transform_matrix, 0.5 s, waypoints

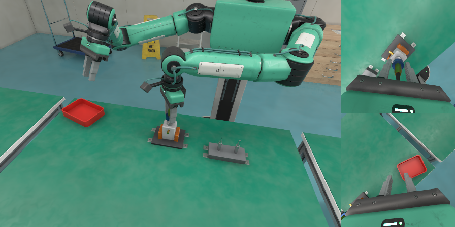R 605 -517 212, 37 -19 -91, -44 -90 0, 35. L 601 -203 115, 0 0 -100, -80 -60 0, 39. Camera 1136 -44 580, -74 -22 -63, -32 95 4
right matrix: 0.815 -0.444 0.373 0.605 -0.404 -0.896 -0.186 -0.517 0.417 0.001 -0.909 0.212; gripper: 0.035
left matrix: 0.604 -0.797 0.002 0.601 -0.797 -0.604 -0.003 -0.203 0.003 0.000 -1.000 0.115; gripper: 0.039

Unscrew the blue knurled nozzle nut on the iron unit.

right matrix: 0.815 -0.444 0.373 0.605 -0.403 -0.896 -0.186 -0.517 0.417 0.001 -0.909 0.212
left matrix: 0.580 -0.815 0.005 0.602 -0.815 -0.580 -0.004 -0.203 0.006 -0.002 -1.000 0.115; gripper: 0.022
